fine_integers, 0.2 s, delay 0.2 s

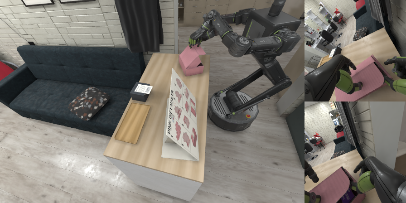R 516 -114 118, 65 48 -59, 59 -80 0, 16, tips 15 25 125, 15 69 125, 6 43 74, -10 40 66, -22 39 59. L 526 -24 176, 0 1 -100, -100 -5 0, 26, tips 15 -18 125, 15 -75 125, 7 -43 74, -10 -40 66, -22 -39 60. Base. Camera 852 985 761, 5 -65 -75, -99 7 -13
51620,-11385,11774,-24414,-8051,-12499,1624,1466,2491,12470,1505,6936,12546,629,4293,7397,-973,4032,6597,-2177,3897,5932,52570,-2351,17553,-22667,21625,144,2622,1532,-1806,12451,1524,-7538,12519,668,-4317,7371,-962,-4020,6584,-2159,-3917,5985,0,0,0

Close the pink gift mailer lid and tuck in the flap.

49495,-14171,13520,-22148,-11209,-11318,1611,1460,2502,12471,1497,6877,12538,619,4342,7347,-974,4037,6583,-2074,3907,5924,52541,-2452,17533,-22657,21612,137,2542,1548,-1851,12449,1528,-7545,12517,663,-4340,7298,-962,-4019,6593,-2144,-3919,5993,3,-6,1
